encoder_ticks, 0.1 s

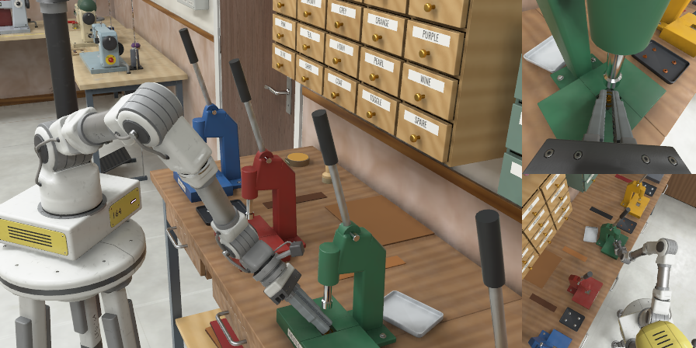R joints 26 62 31 115 15 -44 142, 612 7 44, 77 0 -64, 0 -100 0, 9. Torso joints 419. Camera 871 -983 824, -34 85 -40, 93 37 0
2347,2756,2406,3357,2216,1543,3661,9,419

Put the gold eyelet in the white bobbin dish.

2350,2739,2410,3370,2223,1546,3661,7,419
